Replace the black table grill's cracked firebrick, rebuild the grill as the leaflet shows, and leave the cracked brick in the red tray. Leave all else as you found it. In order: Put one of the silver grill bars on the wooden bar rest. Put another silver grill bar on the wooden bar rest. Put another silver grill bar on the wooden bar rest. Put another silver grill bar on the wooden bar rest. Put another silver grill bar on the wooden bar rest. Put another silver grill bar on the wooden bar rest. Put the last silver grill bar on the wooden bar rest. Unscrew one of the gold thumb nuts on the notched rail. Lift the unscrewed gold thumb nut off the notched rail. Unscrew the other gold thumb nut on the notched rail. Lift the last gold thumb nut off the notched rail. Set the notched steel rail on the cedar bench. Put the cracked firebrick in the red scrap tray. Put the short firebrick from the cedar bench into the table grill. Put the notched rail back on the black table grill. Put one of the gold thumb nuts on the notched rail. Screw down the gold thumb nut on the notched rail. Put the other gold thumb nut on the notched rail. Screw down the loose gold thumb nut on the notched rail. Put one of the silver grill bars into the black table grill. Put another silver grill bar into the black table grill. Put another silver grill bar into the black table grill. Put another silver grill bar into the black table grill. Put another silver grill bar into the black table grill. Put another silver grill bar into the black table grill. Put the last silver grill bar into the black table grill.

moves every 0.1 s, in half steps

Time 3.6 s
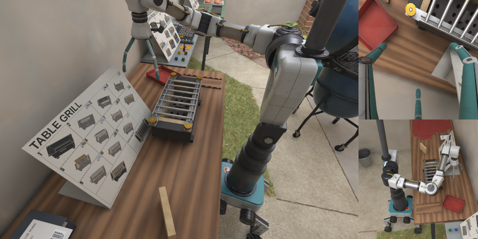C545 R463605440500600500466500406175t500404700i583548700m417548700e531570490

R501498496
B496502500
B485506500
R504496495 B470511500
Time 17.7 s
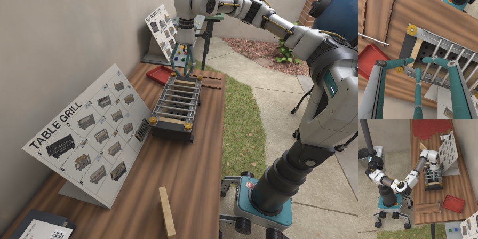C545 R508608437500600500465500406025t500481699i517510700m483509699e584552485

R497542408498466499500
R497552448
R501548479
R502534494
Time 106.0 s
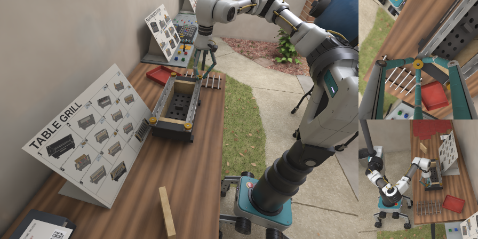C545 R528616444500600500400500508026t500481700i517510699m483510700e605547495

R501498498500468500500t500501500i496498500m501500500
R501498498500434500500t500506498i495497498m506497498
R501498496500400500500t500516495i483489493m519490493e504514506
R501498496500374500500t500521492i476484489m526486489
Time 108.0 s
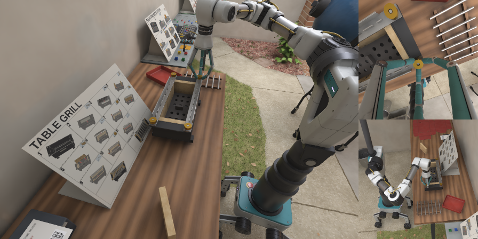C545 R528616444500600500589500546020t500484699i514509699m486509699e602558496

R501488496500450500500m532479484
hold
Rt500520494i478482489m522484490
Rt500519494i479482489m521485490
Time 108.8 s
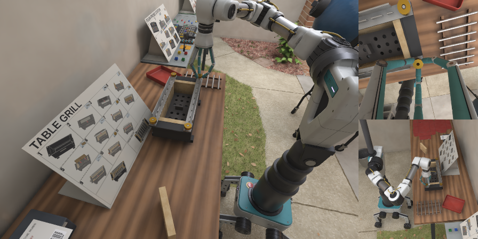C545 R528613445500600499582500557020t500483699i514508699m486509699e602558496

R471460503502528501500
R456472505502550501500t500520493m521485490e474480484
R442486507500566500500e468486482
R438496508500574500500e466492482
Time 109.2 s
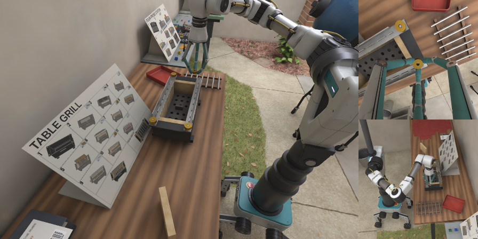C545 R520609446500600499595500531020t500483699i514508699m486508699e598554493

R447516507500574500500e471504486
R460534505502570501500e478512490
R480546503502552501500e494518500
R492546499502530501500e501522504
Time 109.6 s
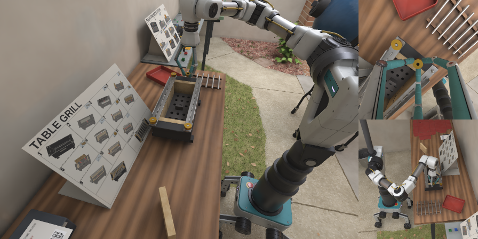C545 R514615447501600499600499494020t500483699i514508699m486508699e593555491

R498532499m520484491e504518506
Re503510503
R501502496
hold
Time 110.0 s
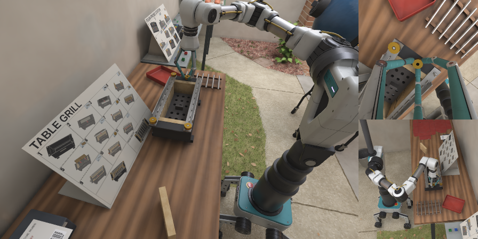C545 R513618447500600500600500491020t500482699i514508699m485507699e593557491

hold
hold
Rt500491500i508505500m491505500
Rt500492499i507504498m492504499
Rt500492499m493505499
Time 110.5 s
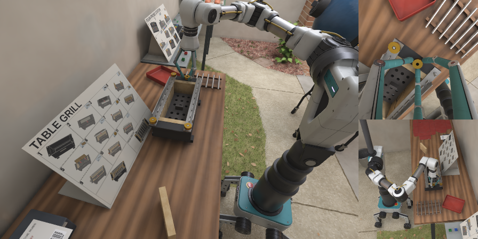C545 R513618447500600500600500491031t500476699i518510698m480510698e593557491

Rt500493500i510506500m492506500
Rt500498501i506504502m496503501
Rt500501501i503502502
Rm501500501
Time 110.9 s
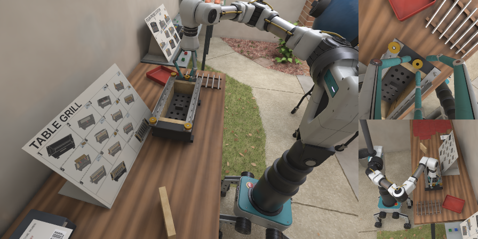C545 R513618447500600500600500491046t500472699i526515699m474515699e593557491

hold
hold
hold
R501478498t500502500i497498500m503498500
R502458494500502500500t500506499i492496499m509495498
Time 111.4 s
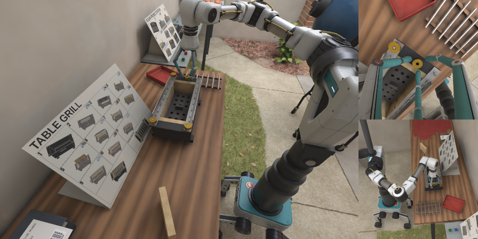C545 R513617447500600500600500491040t500475699i523514699m477513699e593557491

R500442477500508500500t500501500i499500500m501499500
R501440456500522500500t500504499i496497499m505497499
R500454430500558500500t500498501i502501501m497502501e473464475
R499472413500594500500t500498501e468466472
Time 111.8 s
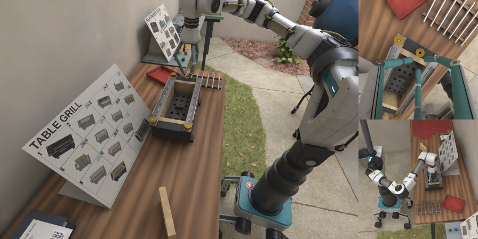C545 R513608440500600500596500472034t500477699i521512699m480512699e590552489

R499488408500620500500i502501501m497502501e466466469
R499496413500630500500e468470470
R499498419500636500500
R499496419500636500500
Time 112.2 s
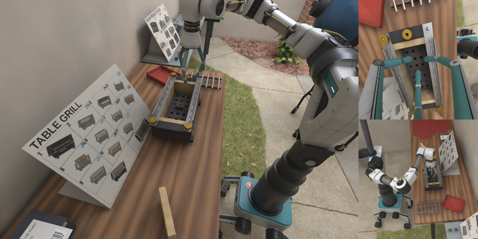C545 R513608425500600500550500414038t500475700i522512699m478513700e584546483

R501498420500636500500e472470467
R499498419500636500500e469466461
R500498422500638500500e472464460
R498496421500638500500e474462459
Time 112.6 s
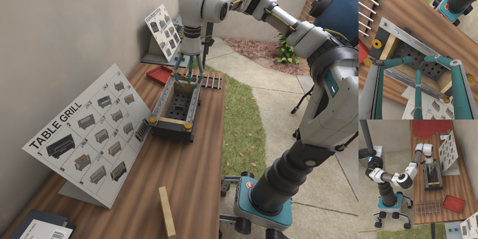C545 R512608414500600500483500401038t500475700i522512699m478513700e579540476

R498498421500636500500e475464457
R498496421500636500500e476464455
R501498420499636502500e477460451
R499496419499636502500e478458448
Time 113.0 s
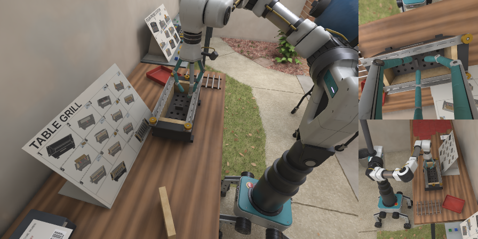C545 R512607399500600500412500452038t500475700i522512699m478513700e574533467

R500498422499636502500e480456444
R498498421498636499500e481456440
R498498421498638499500e485454440
R498498421500638500500e486454433
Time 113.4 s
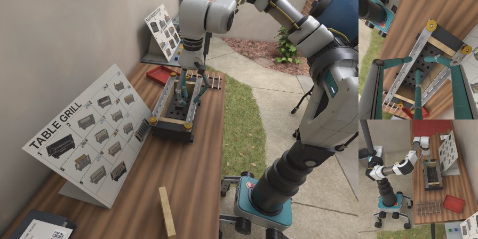C545 R512608386501600500405501530038t500475700i522512699m478513700e570525457

R500498422500636500500e488452428
R499498419499634502500e491452425
R500498411499630502500e490452414
R500502404499620502500e487460406
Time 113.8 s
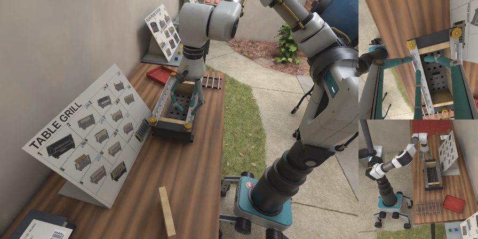C545 R511607374500600500445500584038t500475700i522512699m478513700e568516443

R500512417500588500500e486476421
R499522436500550500500
R500520464500522500500
R500512481
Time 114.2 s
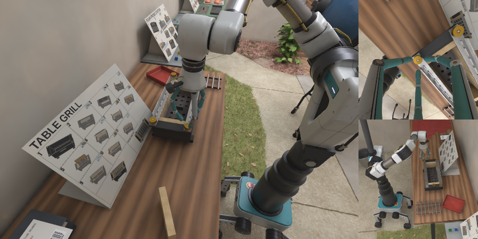C545 R511611362501600500481500598038t500475700i522512699m478513700e566513431

hold
hold
hold
R501504498500520500500
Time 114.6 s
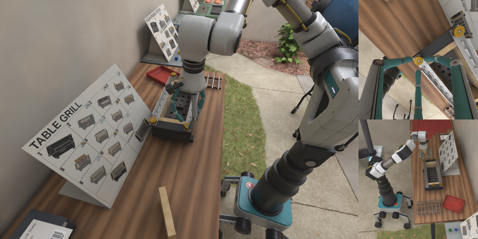C545 R511611361500600500483500599038t500475700i522512699m478513700e566513431

R501510498500540500500
R501514496500554500500
R501518496500558500500
R501522496500544500500e502490482
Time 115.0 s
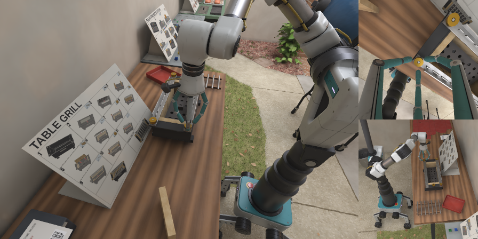C545 R511613361500600500509500600038t500475700i522512699m478513700e566512429

R501524498500528500500e499496485
R501518498e498500493
Re496504499
hold
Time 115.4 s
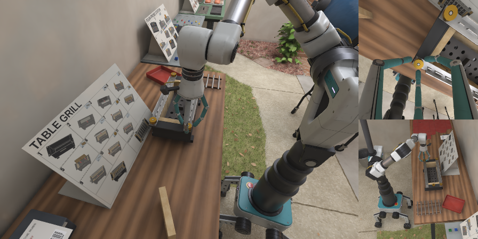C545 R511617361501600499521501598038t500475700i522512699m478513700e566511427

hold
hold
R501498496502498501500t500506500i496498500m504497500
R501498496502496501500
R501498496500492500500t500506500i496498500m504497500
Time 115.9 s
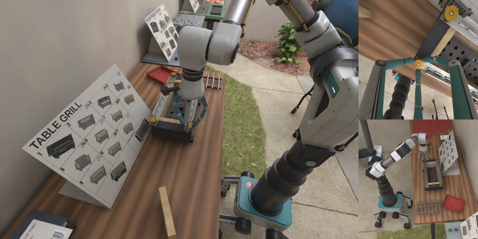C545 R511617361500600500520500598028t500481700i518511699m481510700e566511427

R501498498500488500500t500506500i496498500m505498500
R503498499500482500500t500506500i496498500m505498500
R503498499500468500500t500501500i496497500m505498500
R503500499500430500500t500507497i493496497m508496497
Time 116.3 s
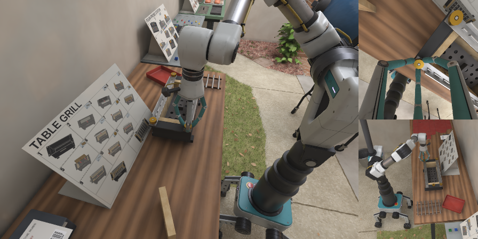C545 R511617361500600500510500600023t500483700i517510700m484509700e566512428

R501500498500392500500t500517493i480488491m520489491e479544535
R501500498500366500500t500526489i469480485m532484485
R501498498499356502500t500528488i468478483m535484483e476554536
R501498498499352502500i469477484m535486484
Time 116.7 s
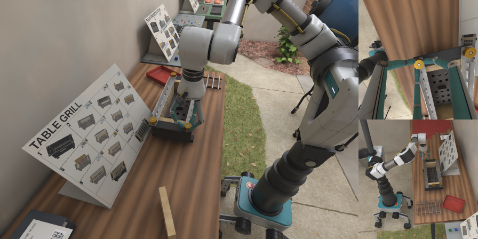C545 R511617361500600500435500576019t500486698i514511699m484505699e562520434

R498496499500350500500t500526490i469476484m536487484e479554531
R499496497500350500500i470475484
R497496497500350500500e482548521
R497498497500350500500m536488484
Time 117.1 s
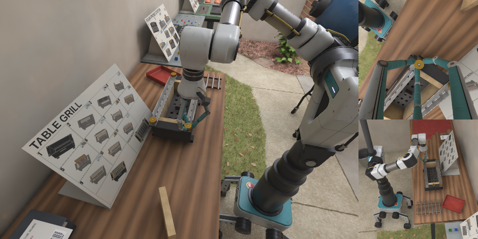C545 R511617362500600500400500499019t500486698i514510699m485506699e559528439

R498496495500350500500
R498496493500350500500e486544514
R498498493500350500500
R500498494500350500500i469475483m536489484
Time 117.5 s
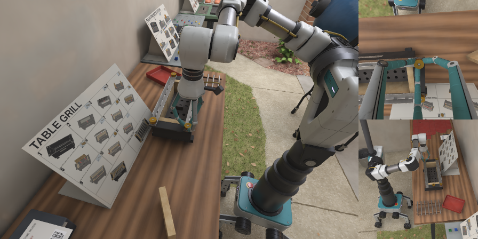C545 R511617362500600500437500422019t500486699i515510699m485506699e556536441

R501498492500350500500e488540509
R501498492500350500500e492536510
R503498491500350500500
R505496491500350500500t500526490i467478484
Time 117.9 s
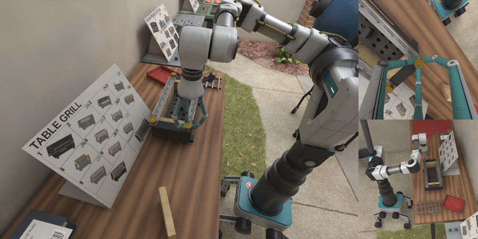C545 R510617362500600500519500402019t500486699i517508699m487508699e554542442

R507498492500350500500e492536506
R506498494500350500500e494532506
R508498494500350500500i466479483m532486485e495528507
R508498496500348500500e494530504
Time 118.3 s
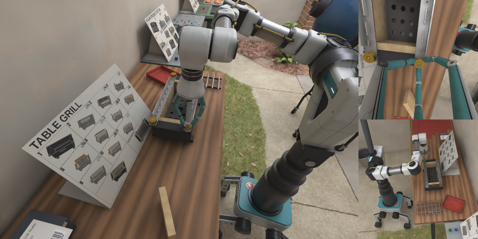C545 R510617361500600499588500452019t500486699i517508699m488508699e553548443

R508498496500348500500
R507498498502350501500i465480483
R505498498502350501500e494530500
R504498499502350501500
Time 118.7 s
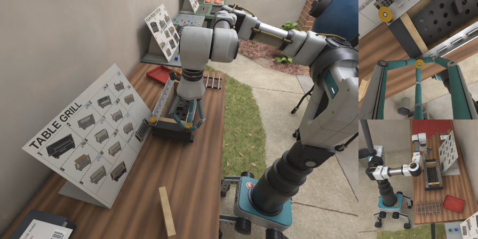C545 R511617361500600500593501537019t500486698i517509699m487508699e552553443

R504498499500358500500e496518499
R504498501501398498500
hold
R502498501500480500500
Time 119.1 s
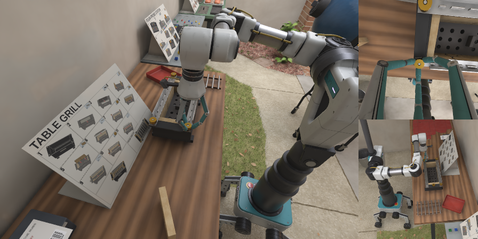C545 R511617361500600500559500580019t500486698i517509699m487508699e552555443

hold
hold
hold
R500498500502500501500t500513496i482489493m517493494
R502496501502498501500t500499500i500500501m500500501
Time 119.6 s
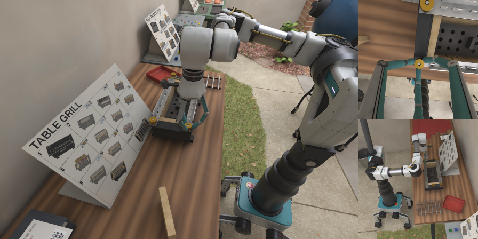C545 R511617361500600500558500582020t500485699i517509699m486508699e552556443

R502494501i501500500m499500500
R500492500500500500500t500499500i501501500m499501500
R500486500500506500500t500499499i501501499m499501499
R501480498500518500500t500499499i502501499m499502499
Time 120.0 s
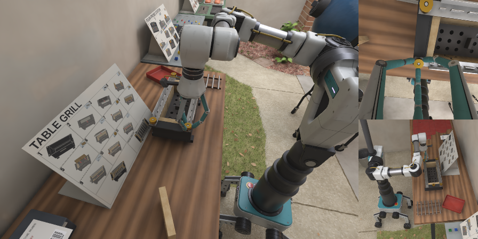C545 R511615361500600500559500581026t500482699i519510699m483509699e552555443

R503478499500556500500t500494500i504502500m495504499
R503482497500596500500t500493501i503502500m495503500
R501488496500624500500t500495501e504476499
R501494496500636500500m499500501e504472495
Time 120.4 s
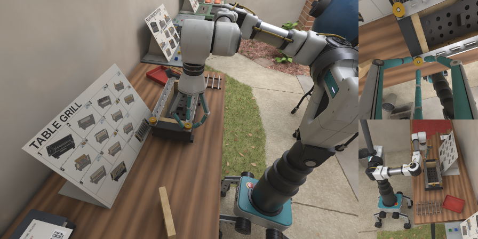C545 R511613362500600500592500539036t500476699i522512699m479512699e552552443

R501496496500640500500
R501496496500642500500e508468501
R501498498500642500500
R501498498500642500500
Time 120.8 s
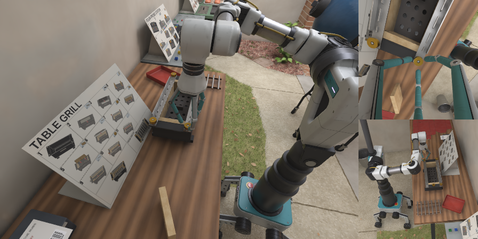C545 R511613361500600500591500458037t500475699i522512699m479512700e553546443

R501498498500640500500
R501498496500640500500e511468500
R501498496500640500500
R503498497500642500500e511460493
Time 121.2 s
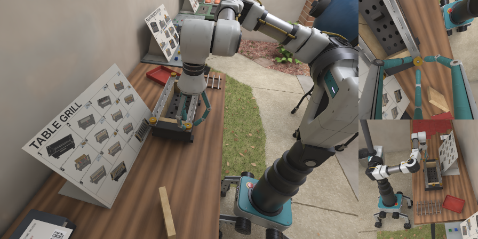C545 R511613361500600500531500405037t500475699i522512699m479512700e555541442

R501498498500642500500
R501498498500642500500e513462494
R501498498500640500500
R501498496498640499500e513462492
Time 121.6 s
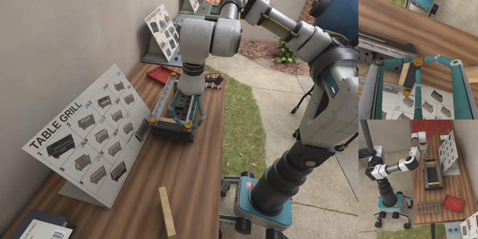C545 R511613362500600500451500413037t500475699i522512699m479512700e557535441

R501498496500642500500
R503498499500642500500e515460488
R501498498500642500500
R501498498500640500500e519454483
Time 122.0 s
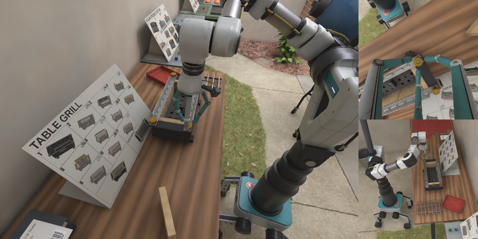C545 R511613362500600500403500478037t500475699i522512699m479512700e559528439

R503498497500640500500
R501498496500640500500
R501498496500642500500e522452474
R501498498500642500500
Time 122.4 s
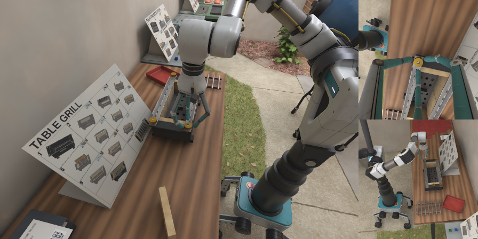C545 R511613361501600500417501556037t500475699i522512699m479512700e562520435

R501498498500642500500
R503498497500640500500e524452462
R501504498500640500500
R501510498502634501500
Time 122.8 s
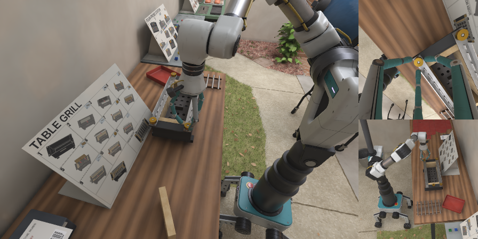C545 R511613361500600499485501599037t500475699i522512699m479512700e567511428

R501518498502604501500e515470459
R501520498500566500500
R503516499
R503508499500512500500
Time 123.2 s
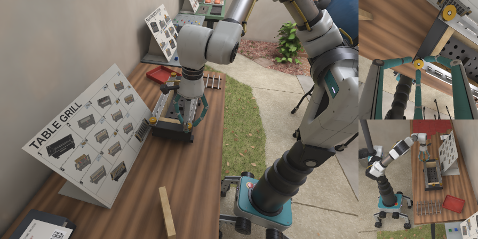C545 R511616361500600499523501597037t500475699i522512699m479512700e569507423

hold
R501498496
hold
hold
R501498498500498500500t500505500i496498500m505497500
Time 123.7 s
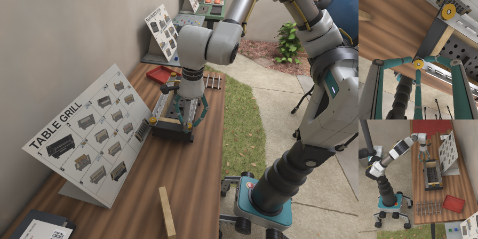C545 R511617361500600500524500597037t500475699i522512699m479512700e569507423

R501498496500496500500
R501498496500492500500t500505500m505497500
R501498496500488500500t500505500i497498500m505497500
R501498498500480500500i497498500
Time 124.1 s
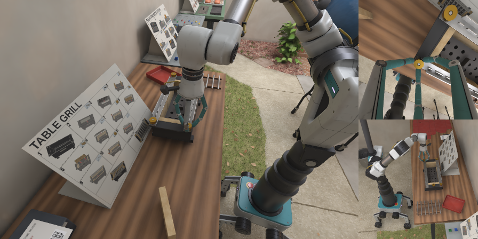C545 R511617361501600500521500598025t500482699i518510699m484509700e568507423

R501500498499466502500t500505500i500501500m500500499
R501500498499430502500t500506498i493496498m509495497e484526526
R503500499500394500500t500515494i481489493m523488491
R503498499502366501500t500524490i469482486m535481484e474550544
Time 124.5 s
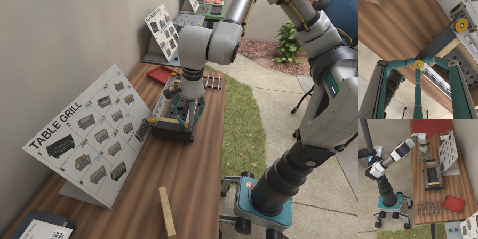C545 R511617361500600499495501600022t500484699i516510699m484508700e566511427

R501498498502356501500t500526489i468482485m537481482
R501498498500352500500t500522491i473486488m533483485e474556542
R501498498500352500500t500524490i471485486m535482483
R500498500500350500500t500524490i469484485m537481482e477556534
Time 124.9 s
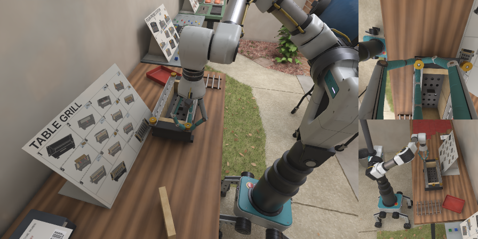C545 R511617361500600500422500563020t500486698i515508699m484508700e562520434

R499498497500350500500
R499498497500350500500e481552525
R499498497500352500500
R499498497500352500500e485544518
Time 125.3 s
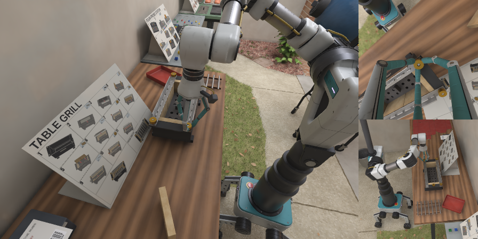C545 R511617362500600500405500470020t500485698i515508698m484508699e559529439

R498498495500352500500t500525490i469485486
R498496495500350500500e485546514
R498498495500350500500
R498498493500350500500e488542511
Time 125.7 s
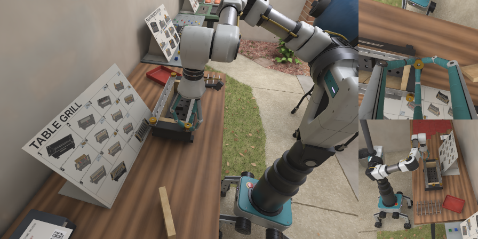C545 R511617362500600500462500408020t500485698i515508698m484508699e556536441

R500498494500350500500
R501498492500350500500i468486486e490534505
R501498492500350500500e489536507
R501498492500350500500e490536503
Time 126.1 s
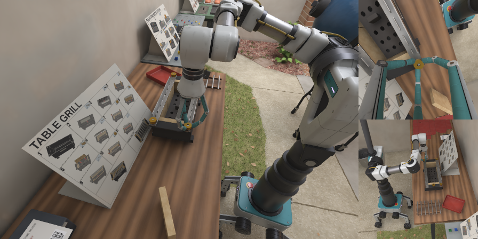C545 R511617362500600500537500407020t500485698i515508698m484508699e555543443

R503498492500350500500e491532501
R503498492500350500500
R505498491500350500500
R505498493500350500500e493532502
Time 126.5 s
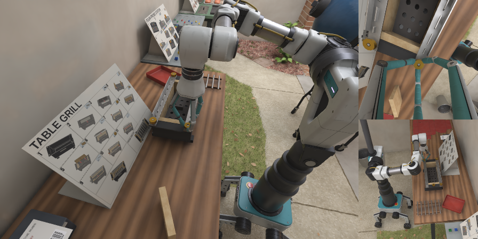C545 R510617362500600499598500479020t500485698i514508698m484508699e553548443

R505498493500350500500e494528500
R506498494502350501500e494522498
R506498494502358501500
R506498496500398500500
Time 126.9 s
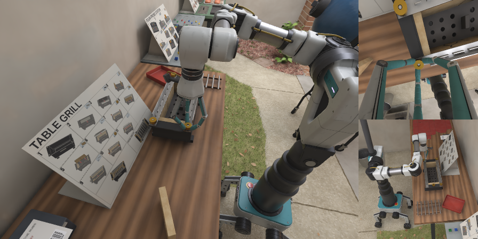C545 R510617361500600500579500561020t500486698i514509698m484508699e552553443

hold
R505498498500480500500t499524491i468486486m537483482
hold
hold
